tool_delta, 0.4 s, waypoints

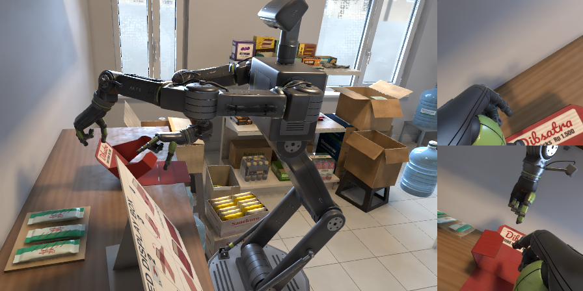R -199 525 994, -51 76 -40, -77 -61 -18, 70, tips 15 -11 123, 15 105 124, 6 44 74, -10 41 66, -21 40 59. L -381 444 943, 11 98 16, 96 -15 25, 25, tips 15 -19 124, 15 -75 125, 6 -44 74, -10 -40 66, -21 -39 60. Base. Camera 597, 3 42 91, 100 -7 0

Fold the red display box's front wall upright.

R500500500500500500522t500500500i506501500m497549550r496539554l497523544 L500500500500500500501t500500500m500500500r500500500l501500499
